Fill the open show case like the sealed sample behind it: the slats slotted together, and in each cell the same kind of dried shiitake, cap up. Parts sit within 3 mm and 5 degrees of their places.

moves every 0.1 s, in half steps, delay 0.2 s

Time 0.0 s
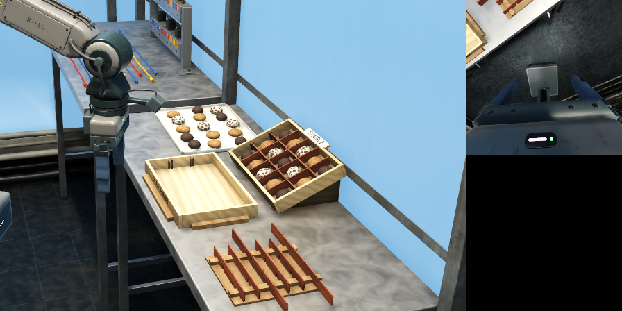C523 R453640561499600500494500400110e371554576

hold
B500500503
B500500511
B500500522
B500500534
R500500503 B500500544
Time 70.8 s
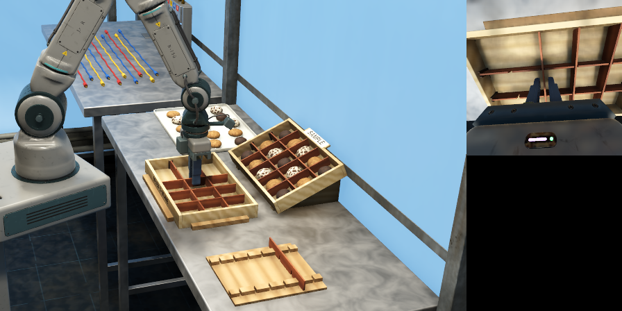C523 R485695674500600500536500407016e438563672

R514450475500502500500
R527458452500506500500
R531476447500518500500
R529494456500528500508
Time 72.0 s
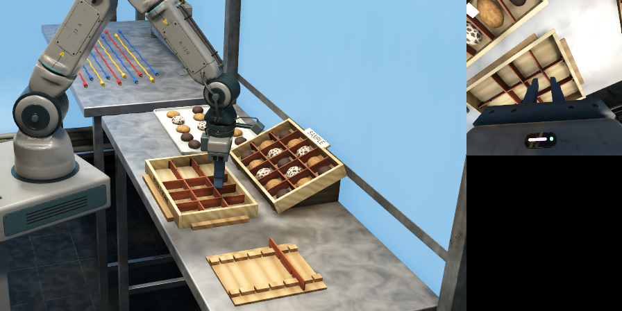C523 R502684646500600500488500401024e440564665

R540504434499536499500
R540504434499536499500
R540504434500536500500
R540504434500538500500
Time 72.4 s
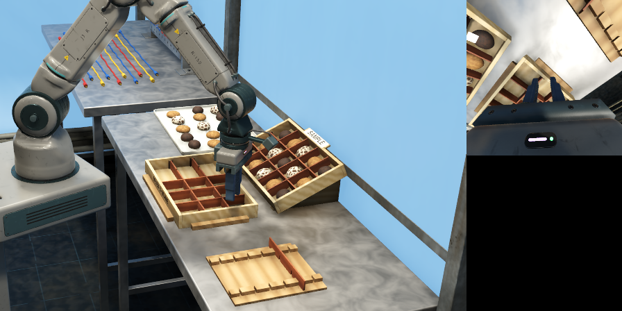C523 R511685632500600500462500407024e448569661

R540504434500538500500
R540502434499536499500
R540504434499536499500
R542504435500536500500
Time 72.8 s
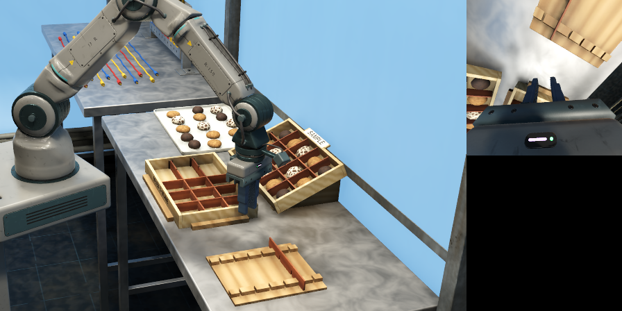C523 R519686618499600500438500421024e456576657

R540504434501536499500
R540504434501536499500
R537504434499538499500
R539504438499536499500
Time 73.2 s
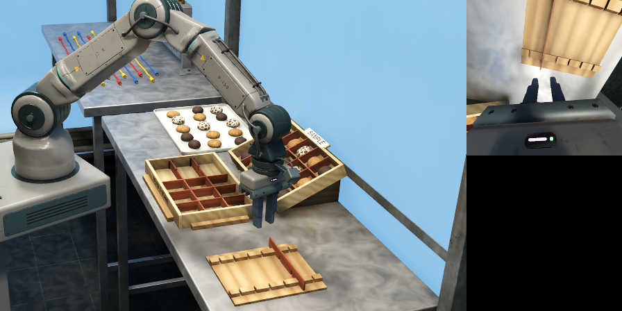C523 R528687604500600501420500440024e464585651

R532502449500528500500
R522502461500520500500
R512502481500512500500
R504500496
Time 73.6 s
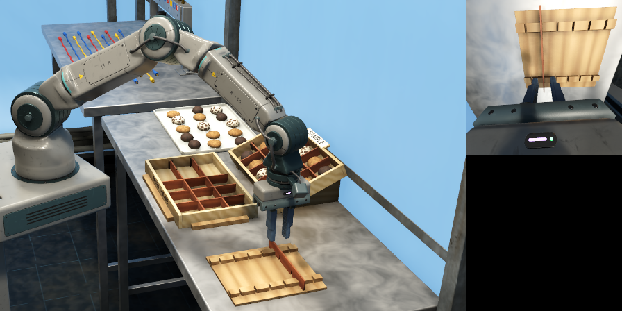C523 R535688592499600500408500460024e471596644

hold
hold
hold
hold
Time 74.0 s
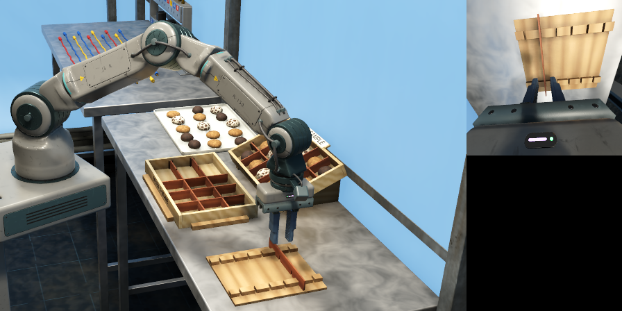C523 R536688591500600500407500464024e472599642

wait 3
R509508478
R515518460
R513538461
R509546478
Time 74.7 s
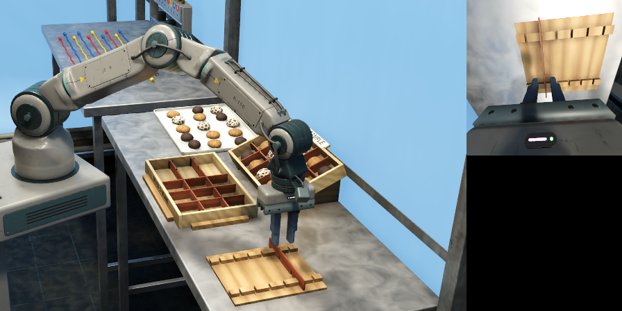C523 R537689588500600500407500464024e472600641

R504538493
R503524497
hold
hold
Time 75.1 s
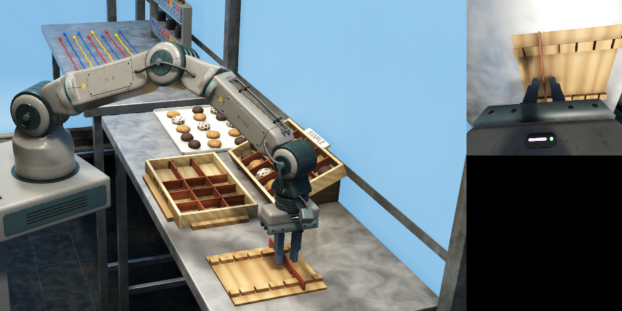C523 R539697584499600500407500464024e475608636

hold
R500500500499500499476
hold
hold
hold
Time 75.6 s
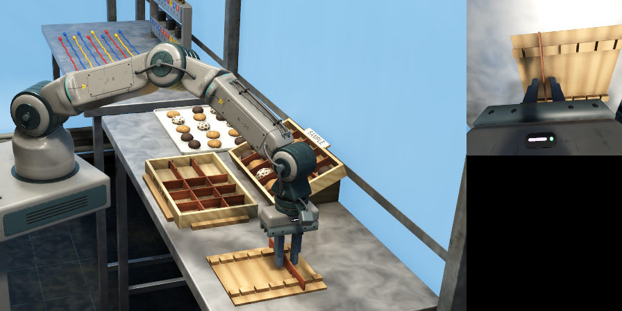C523 R539697584500600500407500464022e475608636

hold
hold
R499484501
R497466500
R499450499
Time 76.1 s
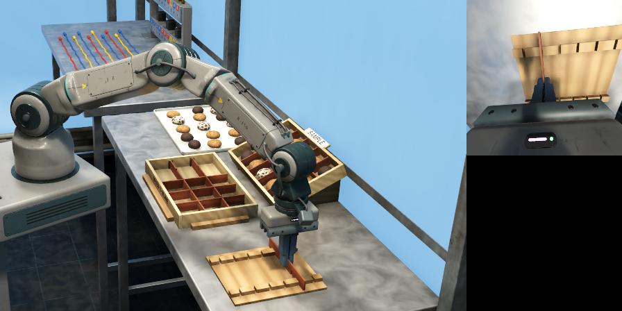C523 R539697584500600500407500464002e475608636

R497444503
R486448525501498501500
R470458548501494501500
R465474560500482500500
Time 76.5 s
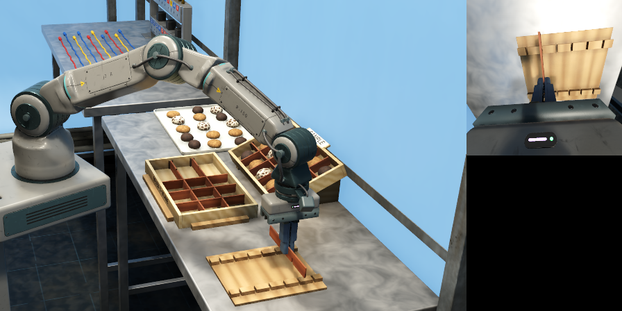C523 R539688584500600500407500464002e473604637

R465492557500472500500
R461502565500464500500
R455504575500462500500
R448502582500464500500
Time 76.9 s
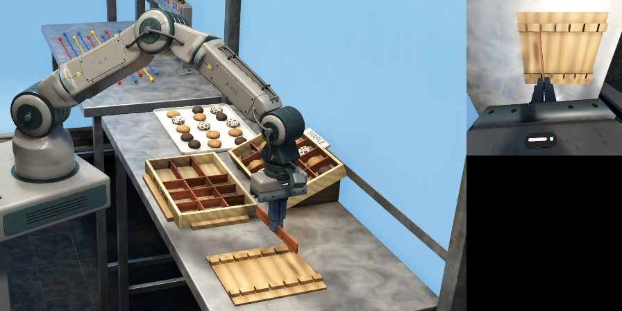C523 R532683594500600500412500453002e468591645

R448504582500464503500
R449504581500462503500
R451504582500462500500
R450502584500464500500
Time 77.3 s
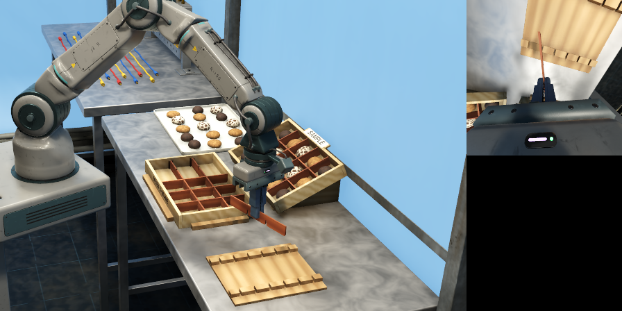C523 R522684611500600500428500431002e459579653

R450502584500464500500
R451504582501464501500
R449504581501464501500
R449504581499464501500
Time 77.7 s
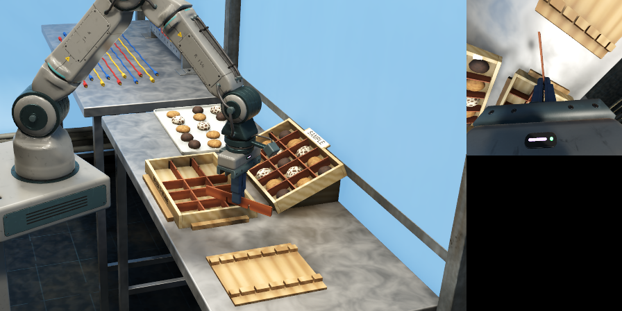C523 R511684628501600500449500414002e450571660

R450502584500464500500
R450504584500462500500
R449504581500462500500
R450504584501464501500
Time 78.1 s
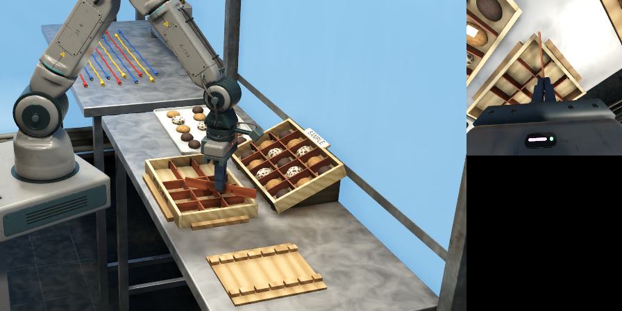C523 R500685646500600500474500403002e441565665

R450502584501464501500
R451504582500464500500
R451504582500464500500
R449504581499464501500
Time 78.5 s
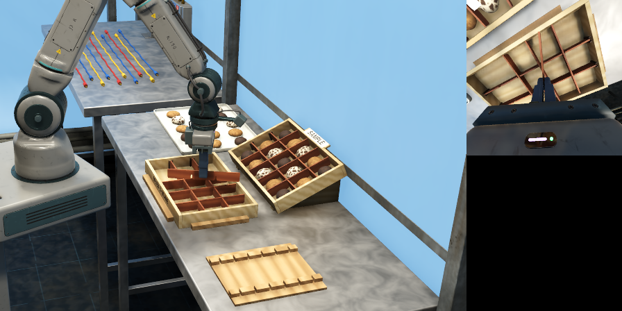C523 R490686663500600500501500400002e432560670

R451502579500464500500
R460502566501470501500
R470502548501478501500
R486502525
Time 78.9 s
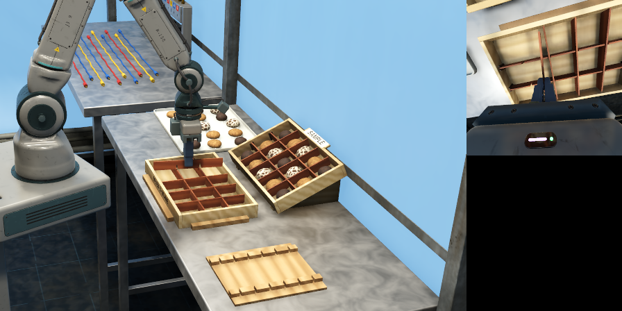C523 R479687680501600500527499404002e426558674

hold
R500500500500500500500
hold
hold
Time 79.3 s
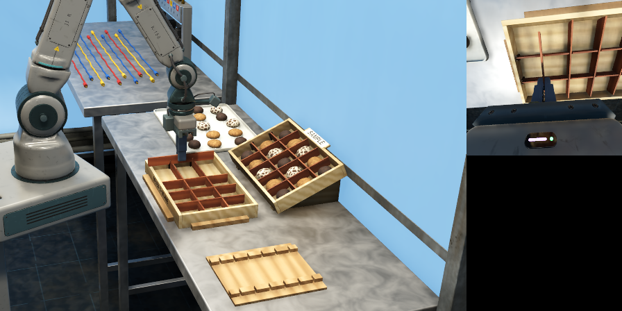C523 R475687686500600500536500407002e424557675

hold
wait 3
R514504505
R526508510
R525510509
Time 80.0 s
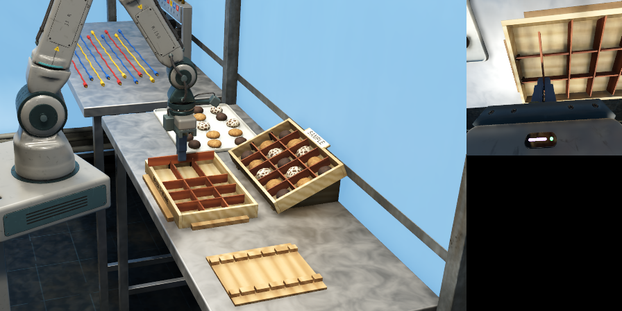C523 R475687686500600500537500407002e424557675

R510510504
R503506500
R500506500
R501508501
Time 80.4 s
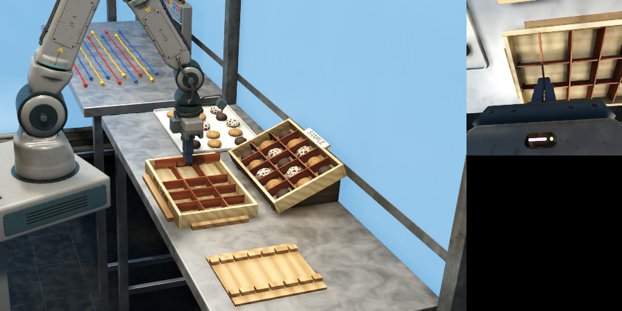C523 R479689688500600500537500407002e428559677

R500510500
hold
R500502500
hold
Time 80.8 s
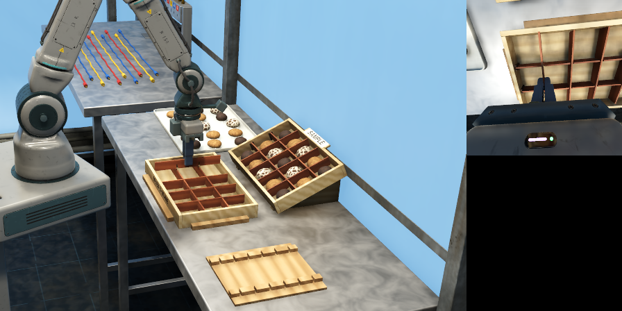C523 R479691688500600500537500407002e429560677

hold
R500502500
R500506500
R500510500
R500512500
R500510500
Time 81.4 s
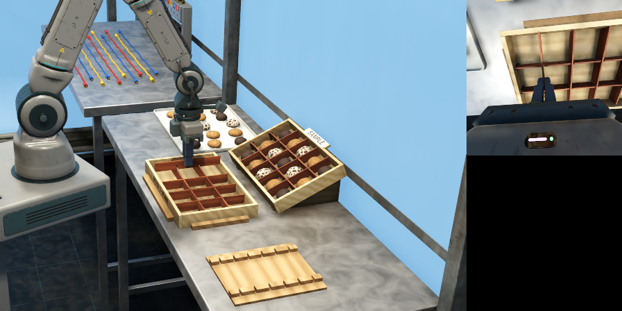C523 R479691688500600500537500407002e430560677

R500510500
R500510500
R500512500
R500510500
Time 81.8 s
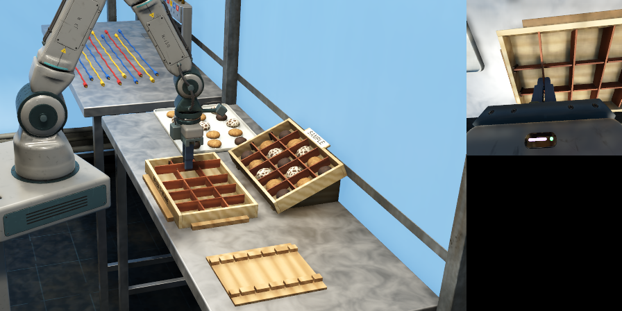C523 R479694688500600500537500407002e432561678

R500510500
R500510500
R500512500
R500510500
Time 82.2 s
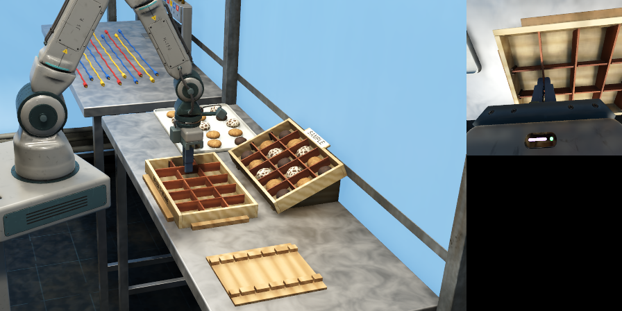C523 R479696688500600500537500407002e434562678

R500510500
R500500500
hold
hold
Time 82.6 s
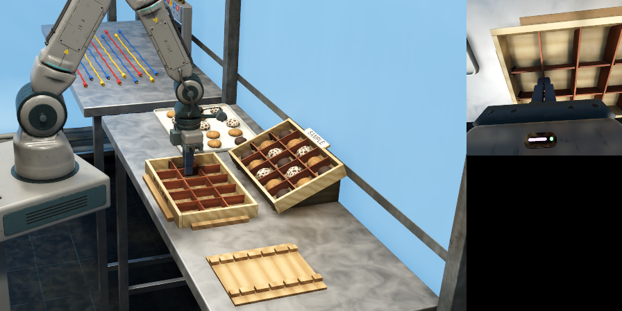C523 R479697688500600500537500407002e435563679

hold
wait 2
R500500500500500500514
hold
hold
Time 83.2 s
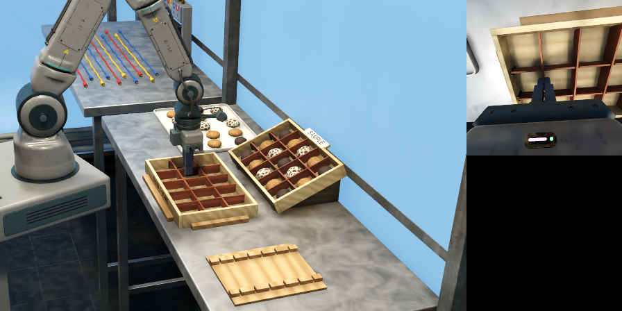C523 R479697688500600500537500407002e435563679

hold
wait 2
R500484500
R500468500
R499454499
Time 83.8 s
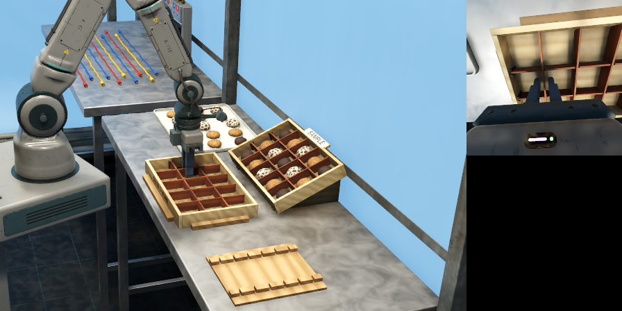C523 R479697688500600500537500407016e435563679

R500448503
R502450528500498500500
R502460552500492500500
R500480557500480500500
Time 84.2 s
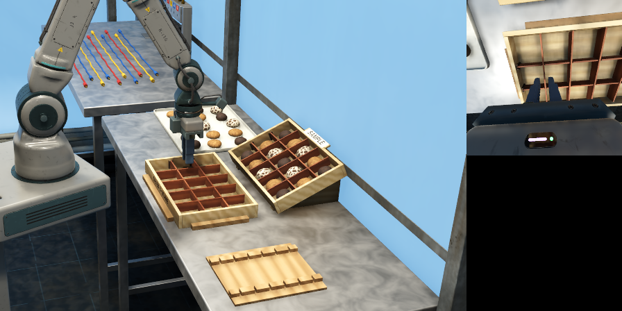C523 R480687688500600500537500407016e428559677

R503496548500470500527
R501504549500464500500
R502506561500462500500
R501508568500464500500
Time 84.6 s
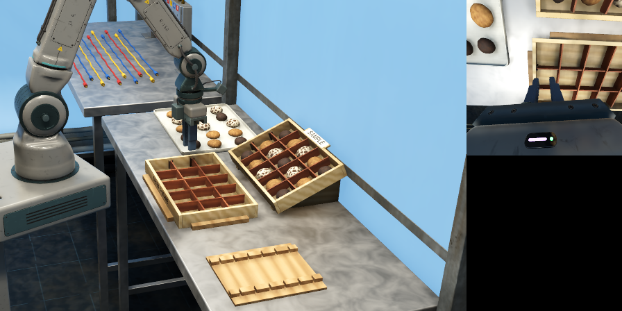C523 R480684699500600500551500414037e425558679

R503508569500464500500
R503508569500462500500
R502506566500462500500
R502506564500464500500
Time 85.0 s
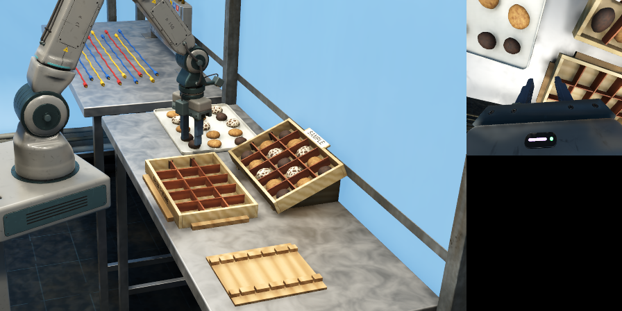C523 R480685713500600500572500431043e428561683

R502508561500464500500
R502508558500468500500
R502510552500476500500
R501516549500488500500
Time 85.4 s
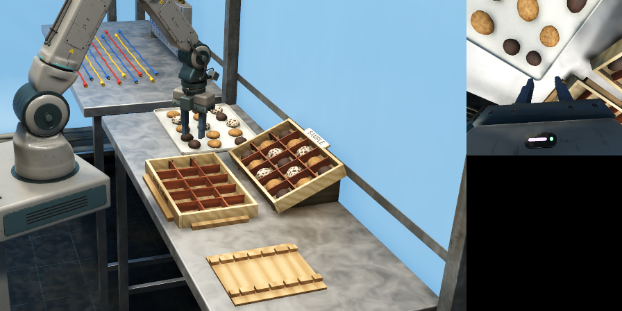C523 R481687727500600500588500453043e432564689

R501520547501496501500
R500514530
R499504510
hold
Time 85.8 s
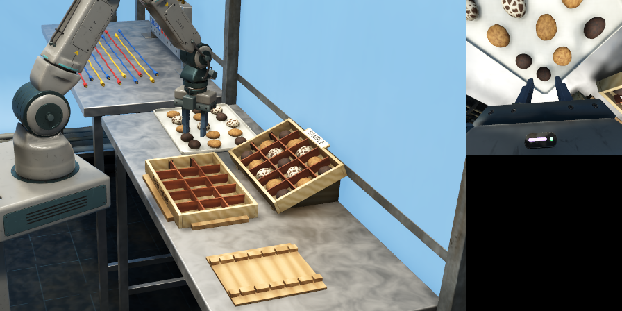C523 R481690737499600500592501460043e436567695

hold
hold
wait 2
R501516499
R501532496
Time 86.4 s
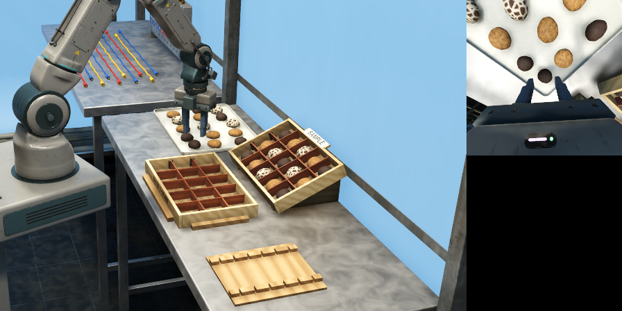C523 R481690737499600500592501460043e437568695

R501540496
R501536499
R500526500
R500516500
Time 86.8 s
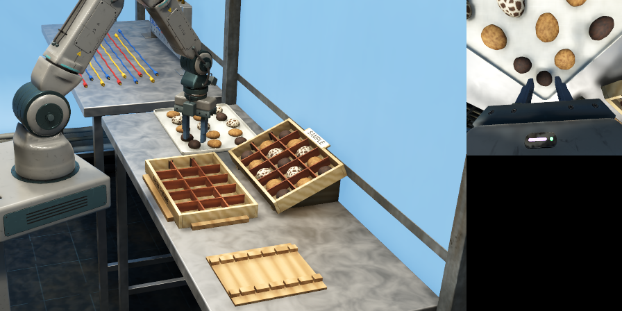C523 R481696737499600500592501460043e439570697

hold
hold
R500500500501500499497
hold
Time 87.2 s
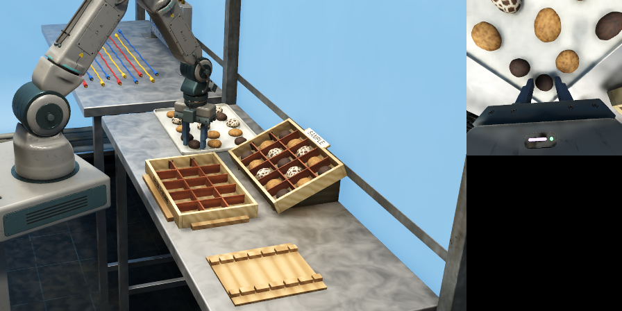C523 R481700737499600500592501460043e441572699

hold
R500500500499500501497
hold
R500500500500500500497
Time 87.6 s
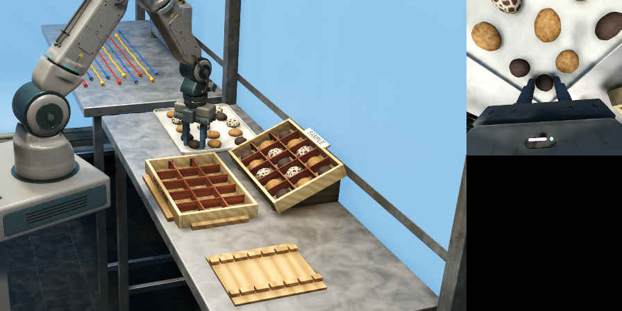C523 R481700737500600501592500460040e441572698

hold
hold
hold
hold
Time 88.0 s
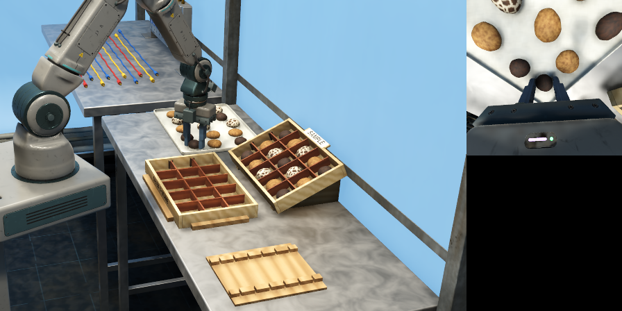C523 R481700737500600500592500460035e441572699

R500486500500500500497
R500470500500500500496
R500456500500500500509
R501448493500500500497
R511450467500500500509
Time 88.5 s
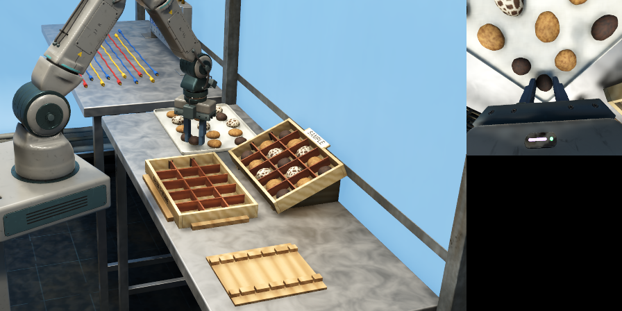C523 R481696737500600500592500460033e440570697

R523458435
R530476409
R535492397
R536500393
